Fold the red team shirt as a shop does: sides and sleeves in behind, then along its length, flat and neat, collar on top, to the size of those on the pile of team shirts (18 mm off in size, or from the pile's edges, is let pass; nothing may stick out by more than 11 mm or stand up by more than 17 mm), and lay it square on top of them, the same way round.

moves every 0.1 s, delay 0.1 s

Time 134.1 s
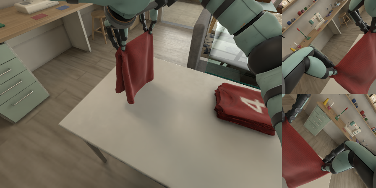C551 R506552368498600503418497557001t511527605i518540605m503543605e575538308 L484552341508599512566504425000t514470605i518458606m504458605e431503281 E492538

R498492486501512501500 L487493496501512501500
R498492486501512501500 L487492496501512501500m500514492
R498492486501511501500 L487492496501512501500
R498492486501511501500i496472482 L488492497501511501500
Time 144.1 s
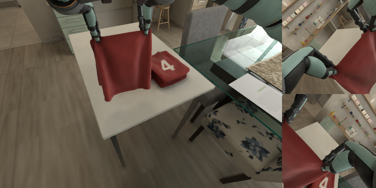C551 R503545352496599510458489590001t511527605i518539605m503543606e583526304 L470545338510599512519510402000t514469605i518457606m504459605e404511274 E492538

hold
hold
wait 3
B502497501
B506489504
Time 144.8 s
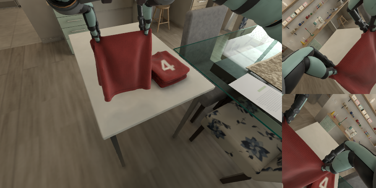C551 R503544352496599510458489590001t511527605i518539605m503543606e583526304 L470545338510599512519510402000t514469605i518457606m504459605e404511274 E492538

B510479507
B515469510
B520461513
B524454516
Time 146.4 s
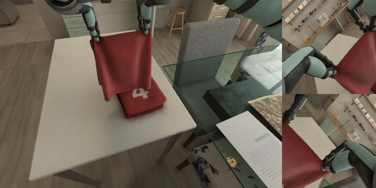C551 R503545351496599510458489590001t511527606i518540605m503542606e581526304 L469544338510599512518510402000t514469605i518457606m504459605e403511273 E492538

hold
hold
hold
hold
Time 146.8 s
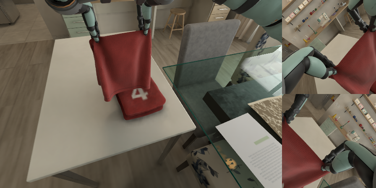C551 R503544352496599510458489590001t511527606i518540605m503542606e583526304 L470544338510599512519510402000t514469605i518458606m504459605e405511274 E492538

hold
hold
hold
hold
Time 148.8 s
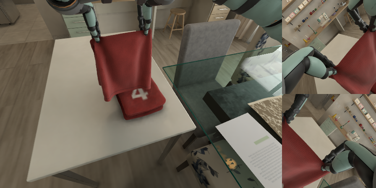C551 R503545352496599510458489590001t511527606i518540605m503542606e583526304 L470545338510599512519510402000t514469605i518457606m504459605e404511274 E492538

R500499499 L500499499
R500499502 L500499502
R500498505 L500498505
R500498510501500500500 L500498510501500500500
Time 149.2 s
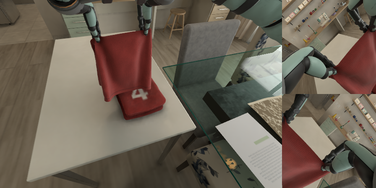C551 R503545353496599510458489590001t511527606i518540605m503542606e582526304 L470545340510599512518510402000t514469605i518458606m504459605e405512275 E492538

R500499514502499501500 L500498514502499501500
R501499519502499501500 L500499519502499501500
R501498523502500501500 L500499522502500501500
R499499525502500501500 L500499524503499501500
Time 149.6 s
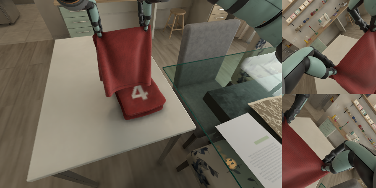C551 R503545361495599512457487589001t511527606i518540605m503542606e580528305 L470545347509599514519512403000t514469605i518457606m504459605e407513277 E492538

R498499525503499500500 L499499525503499500500
R498499524503499500500 L498498524503499500500
R498498524503500501500 L497498523503499501500
R498498523503500502500 L498499522503499501500
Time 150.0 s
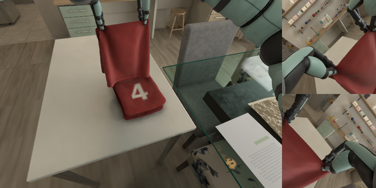C551 R502545374494599514457484589001t511527605i518540605m503542606e573531308 L469545360507598517520515403000t514469605i518457606m504459605e413517282 E492538

R497499522504499501500 L498499522504499501500
R496500521 L497499522
R496499521503500501500 L495499521503500501500
R495499521504500501500 L495499520504499501500
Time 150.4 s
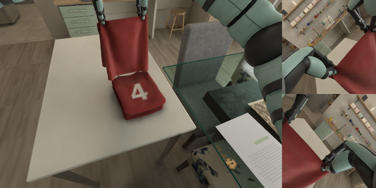C551 R501545383493598517456481588001t511527605i518540605m503542606e568532309 L468545369506598520521518404000t514469605i518457606m504459605e417519284 E492538

R495499520504499501500 L495499520
R495498519503499501500 L495499519503499501500
R494499518503500501500i495472481 L494500518504500501500
R493503518504500501500 L493503518504500501500
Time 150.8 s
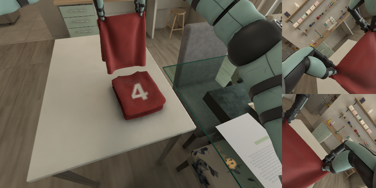C551 R498545393491597521455478587001t511527605i518540605m503542606e559532309 L466546378504597524522523405000t514469605i518457606m504459605e422522287 E492538

R492506518504500501500 L492507519504499501500
R492511516504500501500 L493512516504500502500
R493516512504500502500 L493515512504500502500
R496518506504500501500 L496518507
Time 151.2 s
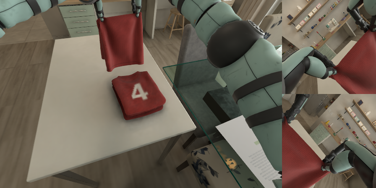C551 R495550401489596525456473585001t511527605i518540605m503542606e547532308 L462550387502596529521527406000t514469605i518457606m504459605e425526289 E492538

R499518501503500501500 L499518503502500500500
R501517499 L500517500502500500500
R501515498 L500514499
R500511497501500500500 L500510498
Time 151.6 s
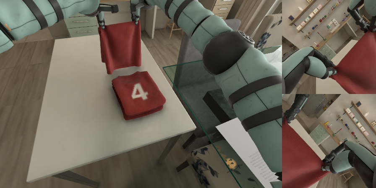C551 R494559403488595528456470585001t511527605i518540605m503543606e547538309 L461559389502595531521530407000t514469605i518457606m504459605e424531290 E492538

R500507496 L500506498e502502500
L499503498
L500499498
L500498498500500501500
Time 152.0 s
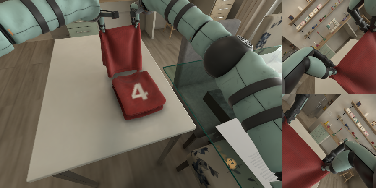C551 R494561403488595528456469584001t511527605i518540605m503543606e549540310 L461562389502595531521530407000t514469605i518457606m504459605e424532290 E492538

R501499497
hold
hold
hold
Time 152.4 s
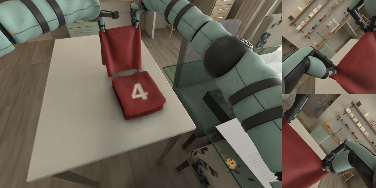C551 R494562403488595528456469584001t511527605i518540605m503543606e549540310 L461562389501595531521530407000t514469605i518457606m504459605e424531290 E492538

hold
hold
hold
hold
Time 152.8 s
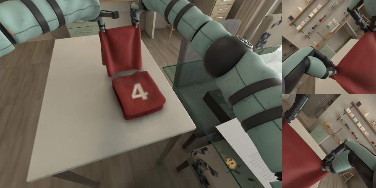C551 R494562403488595528456469584001t511527605i518540605m503543606e549540310 L461562389501595531521530407000t514469605i518457606m504459605e424531290 E492538

hold
hold
hold
hold
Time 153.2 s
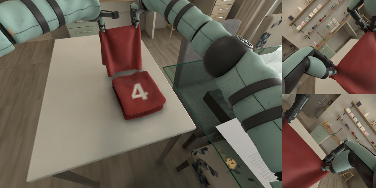C551 R494562403488595528456469584001t511527605i518540605m503543606e549540310 L461562389501595531521530407000t514469605i518457606m504459605e424531290 E492538

hold
hold
R502498495 L501498496
R503498492 L502498493
R504498489 L504498489
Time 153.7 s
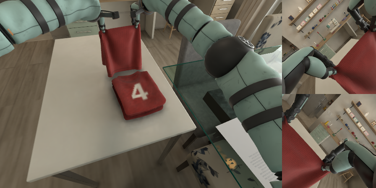C551 R494562403488595528456469584001t511527605i518540605m503543606e550541310 L461562388501595531521530407000t514469605i518457606m504459605e424531290 E492538

R506498486 L506498486
R508498482e524502501 L507498484
R509498480 L508499481i495530481
R509499478 L509499479
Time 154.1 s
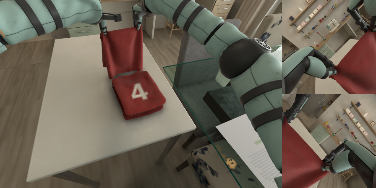C551 R497561396488595529456469584001t511527605i518540605m503543606e563542310 L465562381501595532521531407000t514469605i518457606m504459605e419530289 E492538

R509499477 L509499478
R510499478500500501500 L508499478
R510500478 L509499478
R509500478 L509500479
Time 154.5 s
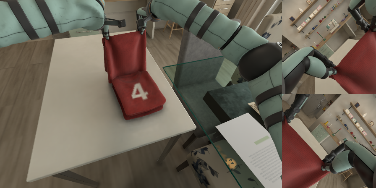C551 R502562387488595529457468584001t511527605i518540605m503543606e574543309 L469562373501595532521531407000t514469605i519458606m504459605e416528287 E492538

R508501478 L508501479500500501500
R508501479 L508502479
R508503479500500500500 L509503478e498497498
R508505479 L508504479501500500500e499498499
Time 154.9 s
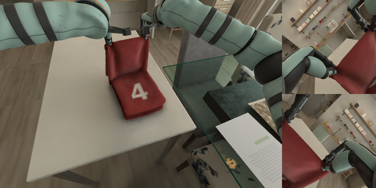C551 R505564378488595530457468584001t511528605i518540605m503543606e583544306 L472564364501595532521531407000t514469605i519458606m504459605e414527286 E492538

R508506480501500501500 L507505481e499498499
R507508482 L507508482
R507509483 L507510483500500500500
R506511484500499500500 L506512484
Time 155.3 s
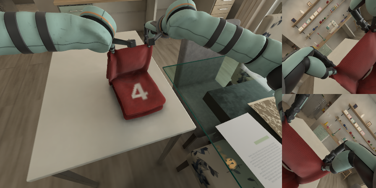C551 R508567371487594531457466584001t511528605i518540605m503543606e589546304 L475567357500594534521533408000t514469605i519458606m504459605e413526286 E492538

R505512486 L506512485500500501500
R504510488501500500500 L505510488501500501500
R504509490 L503509490
R502506493 L502507493
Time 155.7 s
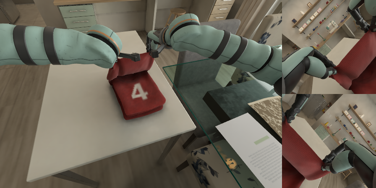C551 R511573365486594532457465583001t511528605i518540605m503543606e595549301 L478573351500594535520534408000t514469605i519458606m504459605e414528286 E492538

R500504495 L501504495
R500501497
hold
hold
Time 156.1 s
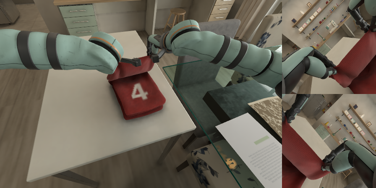C551 R511575364486594532457466583001t511528605i518540605m503543606e595550301 L478574351500594535520534408000t514469605i519458606m504459605e414529287 E492538

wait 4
R500500498 L500500497
R501502496 L501502496
R502504494501500500500 L501504494501500500500
R502505493502500501500 L502506492
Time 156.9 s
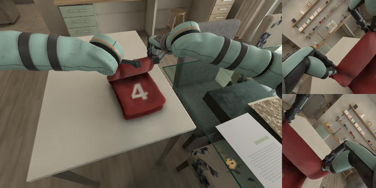C551 R512576363486594532457465583001t511528605i518540605m503543606e596551301 L478576349499594535520534408000t514469605i519458606m504459605e414529287 E492538

R503508491 L503508490502500501500
R503510489501500501500 L504510489
R504511488502500501500e507506495 L505512488502501500500
R504512487502500500500 L504513487502501500500
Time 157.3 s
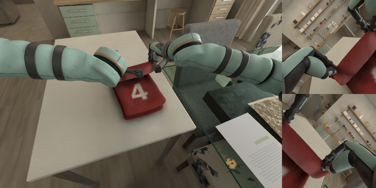C551 R513581359485593534458462582001t511528605i518540605m503543606e599554298 L480581345499593538520537409000t514469605i519458606m504459605e415532288 E492538

R504512487502499500500 L504513487502500501500
R504513487502499501500 L504512487
R505513488502500501500 L505512487502500501500
R505512488502500501500 L505513487502500501500
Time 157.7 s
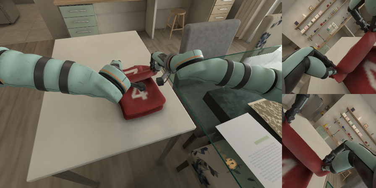C551 R515586355484592537457460581001t511528605i518540605m503543606e602557296 L482586341498592540519539410000t514469605i519458606m504459605e416535289 E492538

R504512487502500501500 L504513487502500501500
R504512487502500501500 L504512487502500501500e507507503
R504512487503500501500 L504512487502500501500e508507503
R504512487 L505512487502500501500
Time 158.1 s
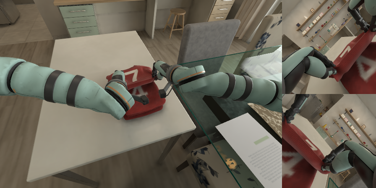C551 R517593350482590541458456579001t511528605i518540605m503543606e607563292 L484593335496590543518543412000t514469605i519458606m504459605e420539291 E492538

R505512487502500500500 L505512487502500501500
R505511487502500501500 L505511487502500501500
R505511487502500501500 L505511486502500501500e506519503
R505511486502500501500 L505511485502500500500e503528501
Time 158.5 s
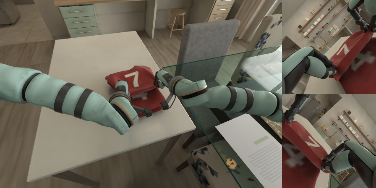C551 R520599344481588543459453578001t511528605i518540605m503543606e610567288 L487599330495589546518546413000t514469605i519458606m504459605e423545292 E492538

R505511486502500500500 L505510486502500500500e501531499
R504509486502500500500 L504509486e502530498
R503507488 L503508488501500501500e502526498
R503505491 L503506490501500501500e502521498
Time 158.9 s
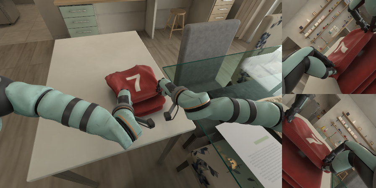C551 R522603339481587545459451577001t511528605i518540605m503543606e612570284 L489603325495588547517548414000t514469605i519458606m504459605e423555292 E492538

R502503493501500500500 L502504492501500500500e502517497
R501502495 L501503494e500513497
R500501497
L500501498500500500500m501514491
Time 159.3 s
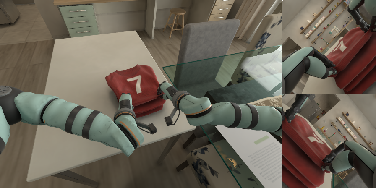C551 R523605337481587546459450577001t511528605i518540605m503543606e613572282 L490604323494587549517549415000t514469605i519458606m504458605e424563291 E492538

hold
L500500498
hold
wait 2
R500498497 L500500497e500505498
